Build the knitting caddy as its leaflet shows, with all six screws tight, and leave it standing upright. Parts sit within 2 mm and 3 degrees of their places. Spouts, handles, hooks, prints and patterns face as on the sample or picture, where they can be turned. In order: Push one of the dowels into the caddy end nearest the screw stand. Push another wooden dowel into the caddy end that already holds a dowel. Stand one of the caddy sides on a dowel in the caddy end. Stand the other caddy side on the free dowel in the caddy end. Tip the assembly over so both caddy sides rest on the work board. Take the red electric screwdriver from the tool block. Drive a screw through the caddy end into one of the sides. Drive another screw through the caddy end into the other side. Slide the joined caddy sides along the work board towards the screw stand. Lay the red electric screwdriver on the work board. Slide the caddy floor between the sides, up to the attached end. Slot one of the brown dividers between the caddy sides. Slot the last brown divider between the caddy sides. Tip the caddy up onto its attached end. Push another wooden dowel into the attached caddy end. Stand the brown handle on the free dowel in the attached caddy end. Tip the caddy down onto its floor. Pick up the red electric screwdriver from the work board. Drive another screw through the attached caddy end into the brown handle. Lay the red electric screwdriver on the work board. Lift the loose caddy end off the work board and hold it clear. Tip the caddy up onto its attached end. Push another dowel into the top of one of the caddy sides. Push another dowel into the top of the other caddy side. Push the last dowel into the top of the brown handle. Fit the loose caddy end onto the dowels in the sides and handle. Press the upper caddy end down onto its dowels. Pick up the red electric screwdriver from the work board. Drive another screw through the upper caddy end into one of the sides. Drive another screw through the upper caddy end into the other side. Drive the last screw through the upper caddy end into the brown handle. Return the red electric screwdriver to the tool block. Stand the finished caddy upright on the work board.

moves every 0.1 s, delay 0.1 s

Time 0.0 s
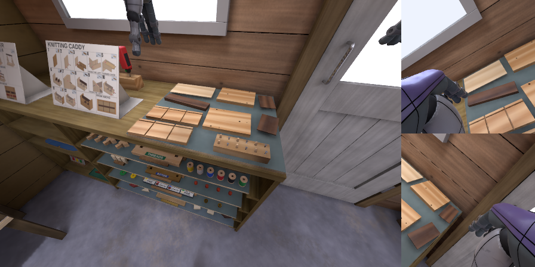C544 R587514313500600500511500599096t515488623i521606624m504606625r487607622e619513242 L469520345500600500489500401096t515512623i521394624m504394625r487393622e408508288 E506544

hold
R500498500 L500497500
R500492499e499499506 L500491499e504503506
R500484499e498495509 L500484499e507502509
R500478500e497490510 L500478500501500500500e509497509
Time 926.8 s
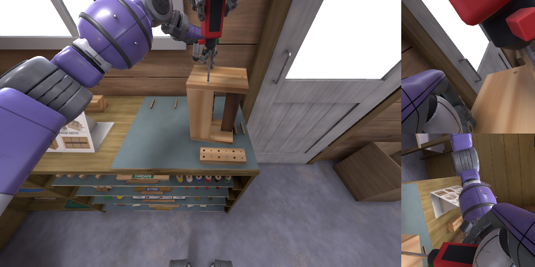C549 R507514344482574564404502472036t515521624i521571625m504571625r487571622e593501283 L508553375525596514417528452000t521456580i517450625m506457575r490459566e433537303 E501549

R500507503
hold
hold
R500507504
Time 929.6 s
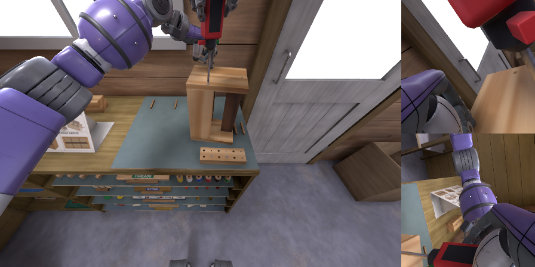C549 R507514344482574564404502472036t515521624i521571625m504571625r487571622e594501283 L508553375525596514417528452000t521456580i517449625m506457575r490459566e433537303 E501549

hold
hold
hold
Li499497500
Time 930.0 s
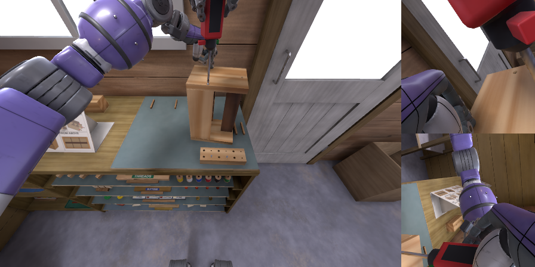C549 R507514344482574564404502472036t515521624i521571625m504571625r487571622e594501283 L508553375525596514417528452000t521456580i517449625m506457575r490459566e433537303 E501549

hold
hold
hold
hold
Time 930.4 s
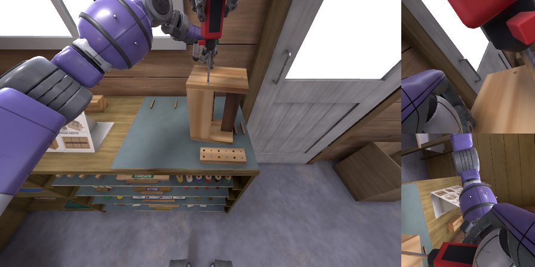C549 R507514344482574564404502472036t515521624i521571625m504571625r487571622e594501283 L508553375525596514417528452000t521456580i517449625m506457575r490459566e433537303 E501549

hold
R500507504
hold
R500508504 Li499497500
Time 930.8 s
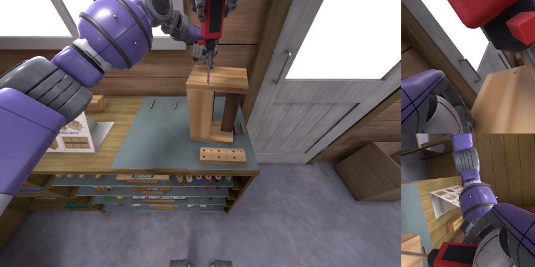C549 R507514344482574564404502472036t515521624i521571625m504571625r487571622e594501283 L508553375525596514417528452000t521456580i517449625m506457575r490459566e433537303 E501549

R500509504
R501510503 Li499497500
R501511504 Li499497500
hold
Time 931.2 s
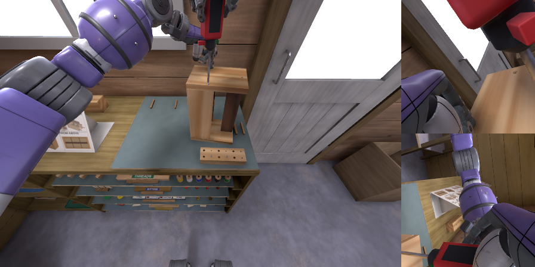C549 R507514344482574565404502471035t515521624i521571625m504571625r487571622e594501283 L508553375525596514417528452000t521456580i517449625m506457575r490459566e433537303 E501549

hold
R501511505
hold
R500511504
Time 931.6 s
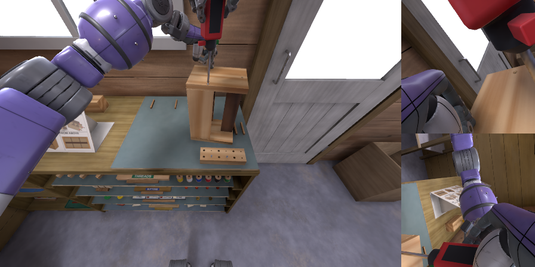C549 R507515344482574565404501471036t514520624i521571625m504571625r487571622e594501283 L508553375525596514417528452000t521456580i517449625m506457575r490459566e433537303 E501549

hold
R501511505
R501511505
R501511505
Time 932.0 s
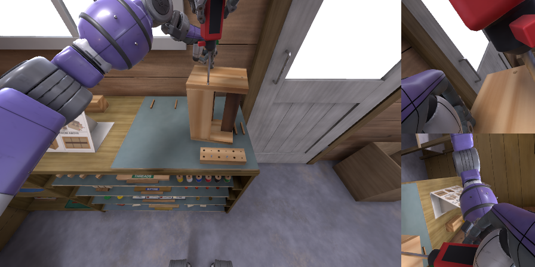C549 R507515344482574565404501471036t514520624i521571625m504571625r487571622e594502283 L508553375525596514417528452000t521456580i517449625m506457575r490459566e433537303 E501549

hold
R501512505
hold
hold
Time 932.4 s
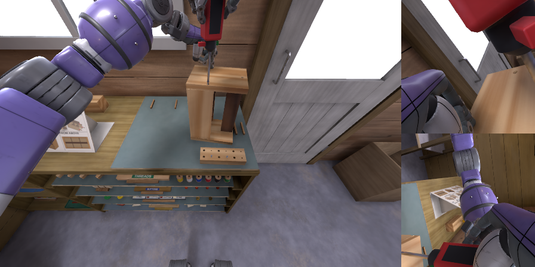C549 R507515344481574565404501471036t514520624i521571625m504571625r487571622e594502283 L508553375525596514417528452000t521456580i517449625m506457575r490459566e433537303 E501549

hold
hold
R501512505 Li500499500
hold
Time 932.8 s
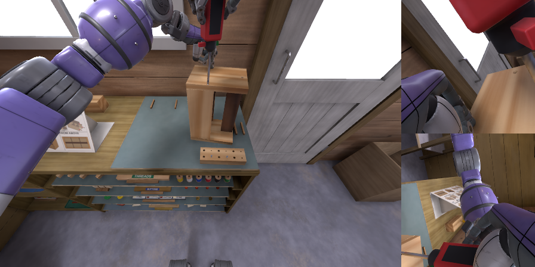C549 R507515344481574565404501471036t514520624i521571625m504571625r487571622e594502283 L508553375525596514417528452000t521456580i517449625m506457575r490459566e433537303 E501549

hold
R500512505
hold
R501512505
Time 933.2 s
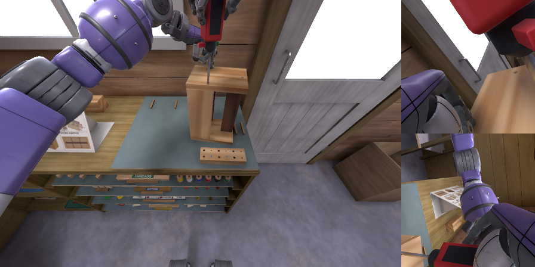C549 R507516344481574565404501471036t513520624i521570625m504571625r487571622e594502283 L508553375525596514417528452000t521456580i517449625m506457575r490459566e433537303 E501549

R501512505
hold
R500512505
hold
